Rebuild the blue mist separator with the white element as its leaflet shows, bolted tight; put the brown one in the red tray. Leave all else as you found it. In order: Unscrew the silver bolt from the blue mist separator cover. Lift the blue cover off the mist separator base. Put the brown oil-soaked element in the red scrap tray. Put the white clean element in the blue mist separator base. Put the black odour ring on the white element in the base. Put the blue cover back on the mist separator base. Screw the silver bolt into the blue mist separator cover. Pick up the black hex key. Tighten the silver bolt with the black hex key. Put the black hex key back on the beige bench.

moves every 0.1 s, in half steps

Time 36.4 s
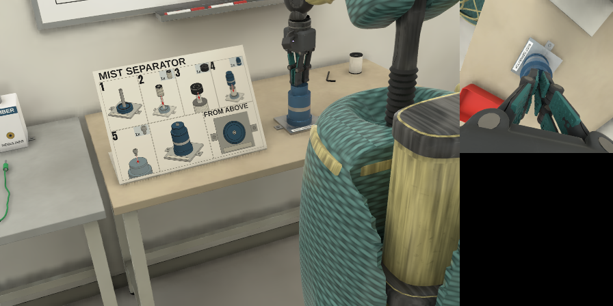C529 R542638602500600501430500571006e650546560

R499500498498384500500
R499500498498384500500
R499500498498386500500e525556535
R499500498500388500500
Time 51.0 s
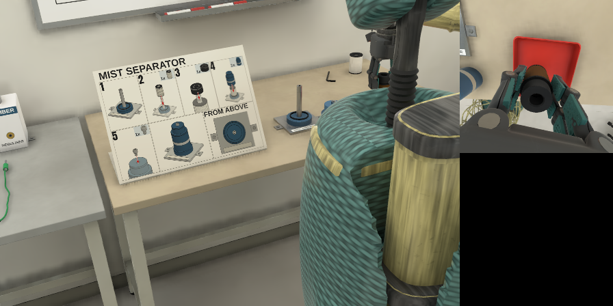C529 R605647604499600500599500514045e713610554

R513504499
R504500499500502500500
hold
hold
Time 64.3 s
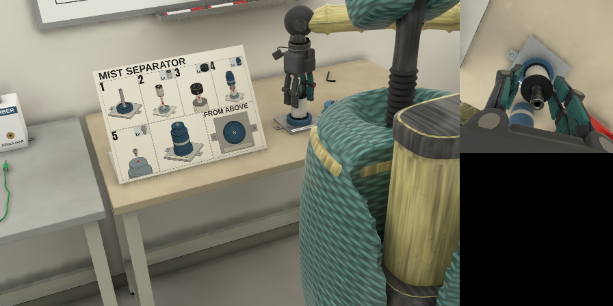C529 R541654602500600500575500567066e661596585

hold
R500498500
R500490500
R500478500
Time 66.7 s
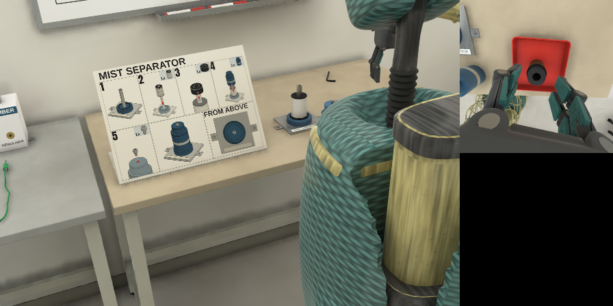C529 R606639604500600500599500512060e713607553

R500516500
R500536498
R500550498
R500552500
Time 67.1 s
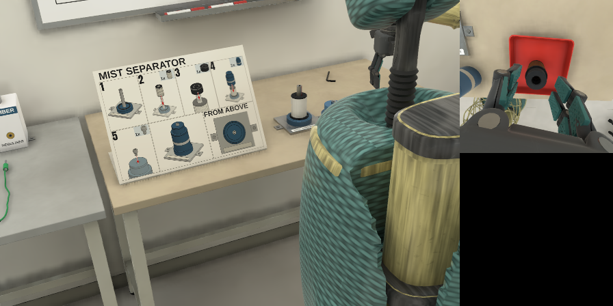C529 R606646604500600500599500512060e714609552

R500540498
R499524498
R498510500
R498502500
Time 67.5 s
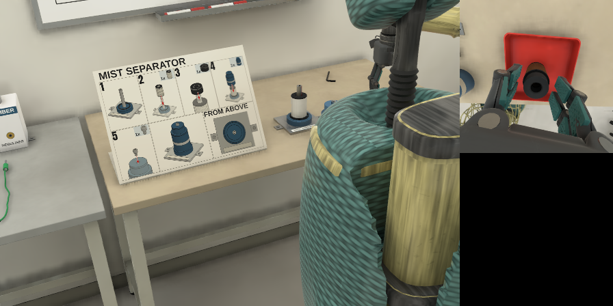C529 R607652604500600500599500512060e715611552

hold
R498498500500500500466
hold
hold
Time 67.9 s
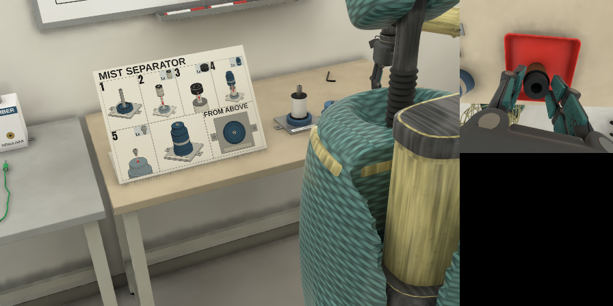C529 R606652604500600500599500512037e714611552

R500498498
hold
hold
hold
R498490500
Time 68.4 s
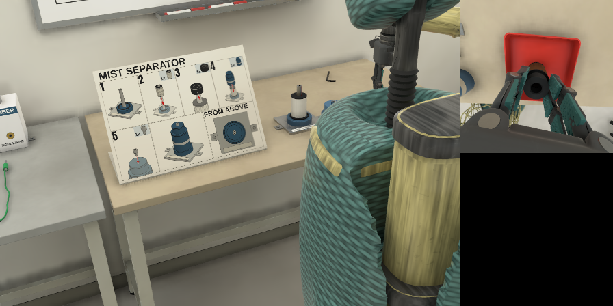C529 R607652604500600500599500512037e715611552

R494478499
R480466499500496500500
R461460499500490500500e474480525
R439462498500482500500
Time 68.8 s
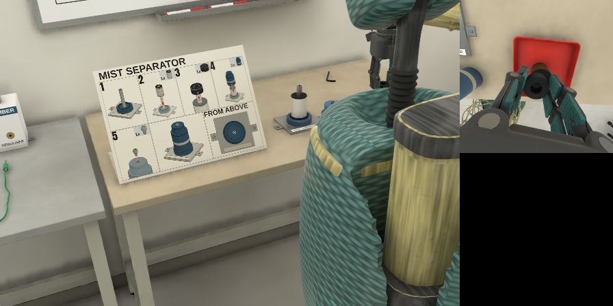C529 R602645604500600500599500515037e711607555

R418470497500478500500
R404476498500476500500
R400480497500474500500
R400480497502472500500
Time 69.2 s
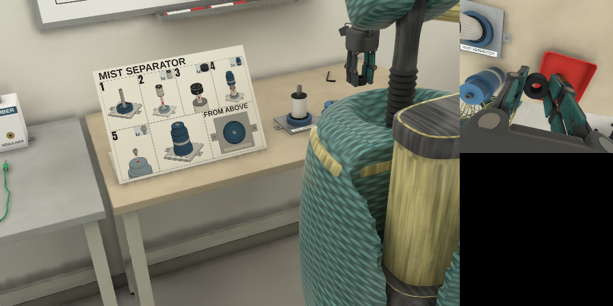C529 R584640603500600500595500533037e697598565

R400478497502472500500e421468549
R398480496500474500500
R400484497500474502500
R400486497500474502500
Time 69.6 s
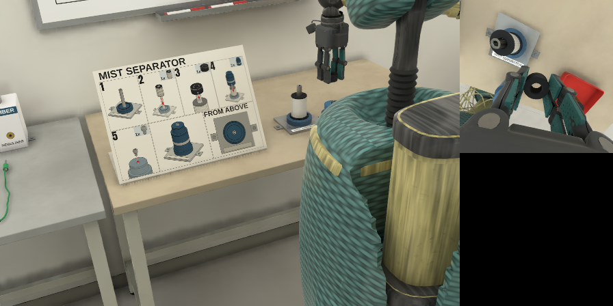C529 R562636603500600500586500551037e679591575

R404488496502474500500
R417498497502478500500
R434506499500482502500
R461514499500488502500
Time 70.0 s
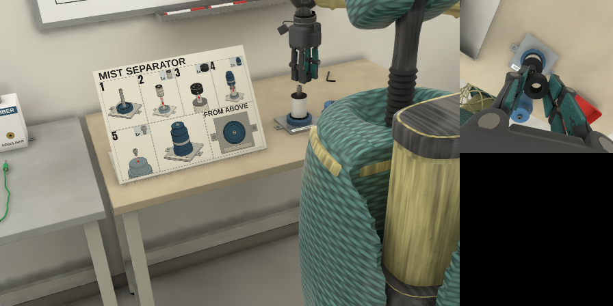C529 R544635602500600500576500565037e663587582

R482518500
R492520498
R496518499
R500516500
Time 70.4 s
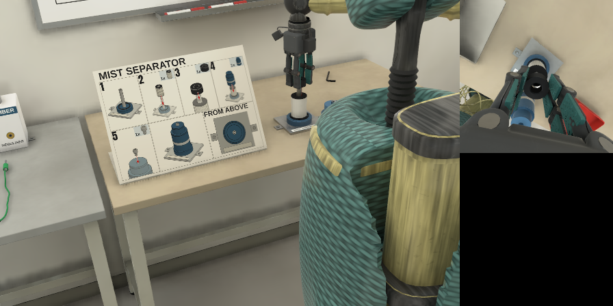C529 R541640602500600500575500566037e661589583

R500510500
hold
hold
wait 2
R500500500
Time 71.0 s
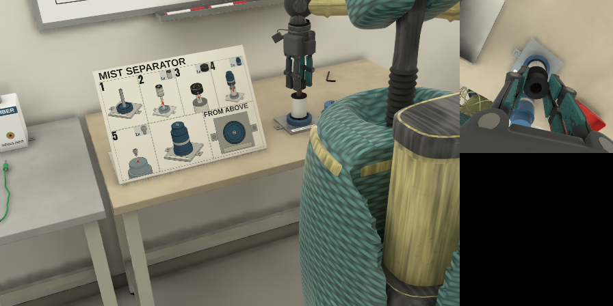C529 R541641602500600500575500566037e661589583

R502500500
hold
hold
hold
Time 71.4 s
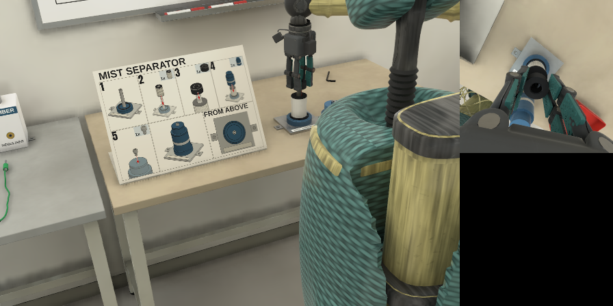C529 R542641602500600500575500566037e661589583

R499510498e499512504
R499520498
R500526500
R498522500
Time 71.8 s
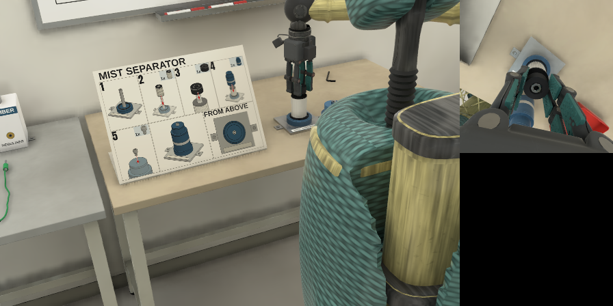C529 R542645602500600500575500566037e661592584

R499518498
R500514500
R500506500
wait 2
R500500500500500500500
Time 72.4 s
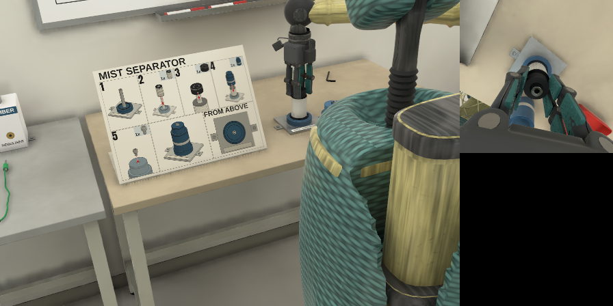C529 R542647602500600500575500566037e661593584

hold
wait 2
R498500500500500500523
hold
hold
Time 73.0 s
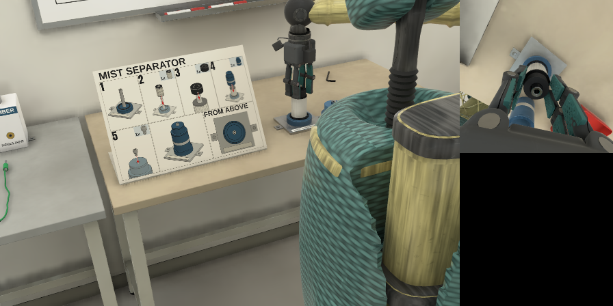C529 R541647602499600500575501566053e661593584

hold
R500496500
R500484498
R503472495
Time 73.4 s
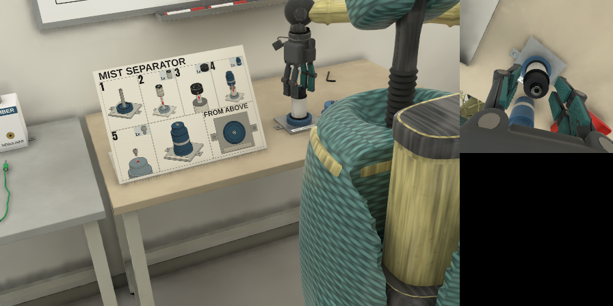C529 R542646602499600500575501566060e661592584

R511458486500502500500
R523456475500506500518
R537466457500512500500
R549482442500516500500
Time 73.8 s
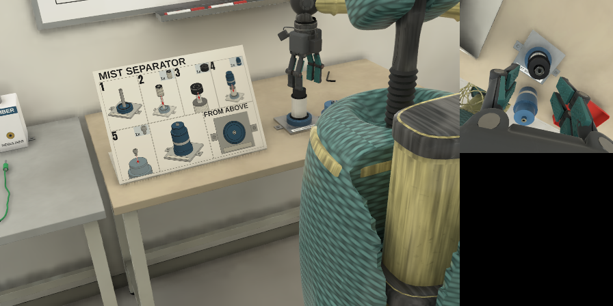C529 R546638597499600500578500563075e666589581

R555492435500516500500
R557500433500516500500
R552502436498516500500
R546502445499516498500
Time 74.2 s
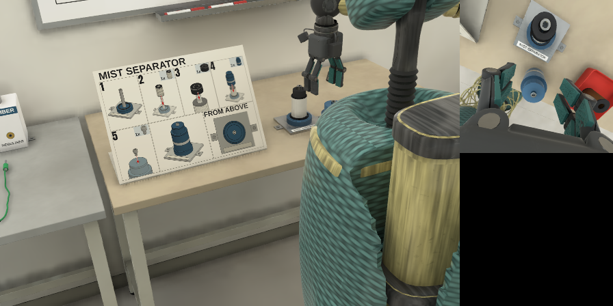C529 R558637583499600501585500553078e679589574

R532500460499510498500
R518500476498506500500
hold
hold
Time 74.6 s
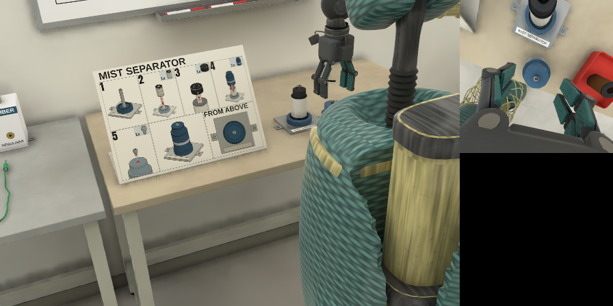C529 R563637577499600500588500548078e684589571

hold
hold
R500510498
R500522498e501516506
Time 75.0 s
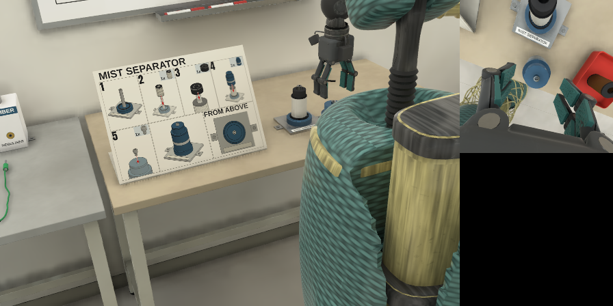C529 R563638577500600500588500548078e684589571

R502536499
R502544500
R500544500
R499538498
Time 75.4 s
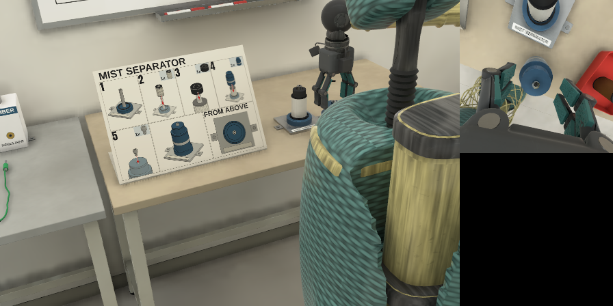C529 R564647577500600500588500548078e684593573

R499526498
R500512500
R500504500
hold
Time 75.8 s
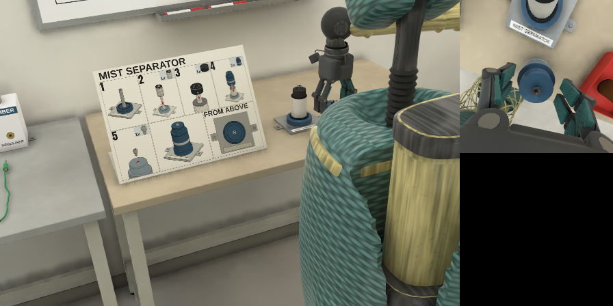C529 R564650577500600500588500548078e684594573

R498500500500500500460
R498500500500500500460
R500500500500500500460
R500498500500500500476
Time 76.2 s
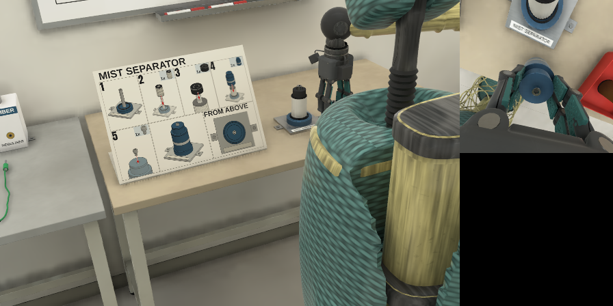C529 R563651577500600500588500548050e684595573

hold
hold
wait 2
R498488500
R498472501
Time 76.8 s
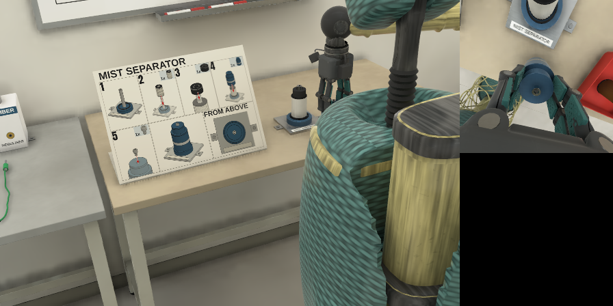C529 R563649577500600500588500548049e684594573

R492448506500496500500
R487428513500494500500
R478416524500492498500
R470412530500490498500
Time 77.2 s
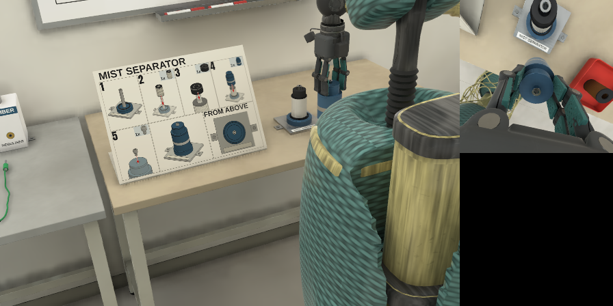C529 R560634581500600500585500552049e681588573

R465414535502488500500e458470511
R464420539502486500500
R460436546500486500500
R455454551500488500500
